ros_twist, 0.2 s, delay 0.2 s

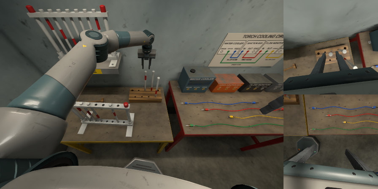R 411 -538 480, 0 0 -100, 0 -100 0, 128. L 839 78 354, 23 3 -97, 10 -100 0, 42. Base. Camera 133 8 826, 64 10 -76, 15 -99 0

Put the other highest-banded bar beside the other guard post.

right_twist: {linear: {x: 0.000, y: 0.000, z: 0.000}, angular: {x: 0.00, y: 0.00, z: 0.00}}
right_gripper: {position: 0.128}
left_twist: {linear: {x: 0.000, y: 0.000, z: 0.000}, angular: {x: 0.00, y: 0.00, z: 0.00}}
left_gripper: {position: 0.042}
cmd_vel: {linear: {x: 0.000, y: 0.000}, angular: {z: 0.00}}
